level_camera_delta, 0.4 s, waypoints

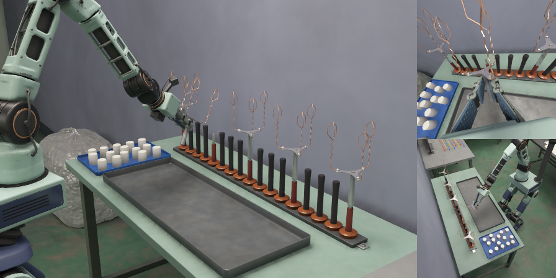R -86 491 1616, 45 64 62, 81 -1 -58, 13. Base. Camera 696, -1 32 95, 100 2 0

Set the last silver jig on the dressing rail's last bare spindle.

R562459577542473481488
